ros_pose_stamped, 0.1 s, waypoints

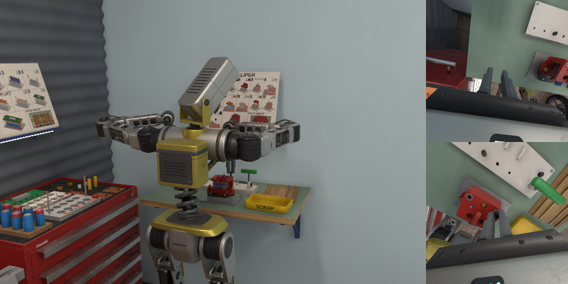R 367 -18 134, 0 0 -100, 74 -67 0, 11. L 300 263 181, 14 1 -99, 4 -100 0, 19. Base. Camera -1371 -723 651, 89 41 -20, 41 -91 -1
right_pose: {position: {x: 0.3673, y: -0.0182, z: 0.1341}, orientation: {x: -0.915, y: -0.403, z: 0.000, w: 0.002}}
right_gripper: {position: 0.0114}
left_pose: {position: {x: 0.3001, y: 0.2627, z: 0.1813}, orientation: {x: -0.997, y: -0.021, z: -0.068, w: 0.001}}
left_gripper: {position: 0.0193}
base: {forward: 0.0000, left: 0.0000, turn_left: 0.000}

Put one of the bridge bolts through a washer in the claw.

right_pose: {position: {x: 0.3673, y: -0.0182, z: 0.1244}, orientation: {x: -0.915, y: -0.403, z: 0.000, w: 0.002}}
right_gripper: {position: 0.0004}
left_pose: {position: {x: 0.3001, y: 0.2624, z: 0.1802}, orientation: {x: -0.997, y: -0.027, z: -0.067, w: 0.004}}
base: {forward: 0.0003, left: 0.0000, turn_left: -0.001}
